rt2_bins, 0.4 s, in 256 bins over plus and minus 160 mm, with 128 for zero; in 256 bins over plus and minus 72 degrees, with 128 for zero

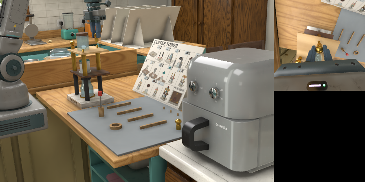R 515 151 1213, 1 0 -100, 32 -95 1, 22. Base. Camera -154 -1482 1422, 46 85 -27, 87 -48 -5

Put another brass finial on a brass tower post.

0 128 129 124 128 128 128 254 128 128 128
